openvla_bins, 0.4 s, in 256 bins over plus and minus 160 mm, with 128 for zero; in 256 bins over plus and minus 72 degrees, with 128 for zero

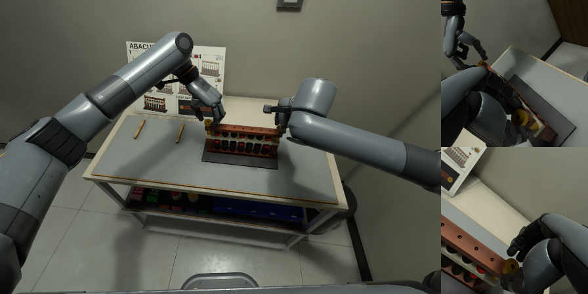R 192 -66 622, 1 61 79, 13 -79 61, 27, tips 16 24 123, 25 67 124, 6 69 125, -14 43 56. L -43 -92 640, -1 61 79, -93 -30 21, 29, tips 17 -25 123, 26 -70 124, 6 -70 125, -13 -41 60. Camera 633, 0 -62 -79

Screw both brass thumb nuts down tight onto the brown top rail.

128 129 127 128 84 70 75 129 128 128 128 130 128 128 129 128 128 125 135 128 128 128 129 83 70 79 127 128 128 128 129 128 128 128 128 128 129 131
